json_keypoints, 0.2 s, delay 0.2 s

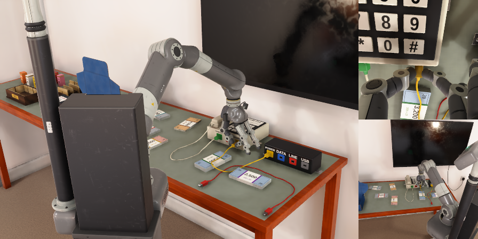R 641 -309 47, 0 -1 -100, -59 -81 1, 8, tips 0 -16 175, 30 105 172, 0 16 177, -30 94 176. Base. Camera -1084 -354 905, 91 15 -40, 14 -99 -5
{"arm": {"points": [641.2, -307.9, 167.4, 649.8, -297.9, 47.3, 633.1, -320.9, 47.5], "thumb": [0.0, -15.9, 174.6], "index": [30.3, 105.1, 172.1], "middle": [0.0, 15.9, 177.1], "ring": [-30.3, 94.1, 175.9]}, "base": [0.0, 0.0, 0.000]}

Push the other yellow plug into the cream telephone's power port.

{"arm": {"points": [645.7, -311.6, 167.6, 652.2, -304.9, 47.5, 640.2, -321.5, 47.7], "thumb": [0.0, 15.4, 156.8], "index": [30.3, 108.8, 169.6], "middle": [0.0, -30.9, 146.0], "ring": [-30.3, 94.2, 175.9]}}
